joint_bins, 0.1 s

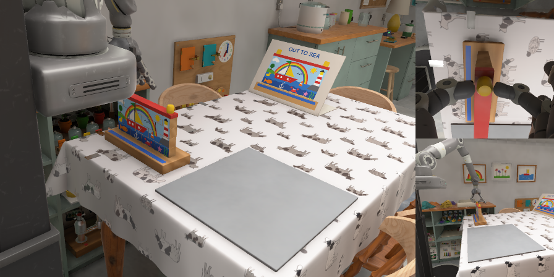R joints -44 47 0 102 -11 35 38, 456 383 196, 3 0 -100, 100 -1 3, 25, tips 0 -26 157, 30 97 175, 0 23 160, -30 101 175. Torso joints 937. Base. Camera -275 -646 612, 68 59 -43, 68 -73 8

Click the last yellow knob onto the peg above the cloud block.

128 127 128 128 128 129 128 58 128 124 129 128 133 125 128 133 128 128 133 124 128 128 128 128
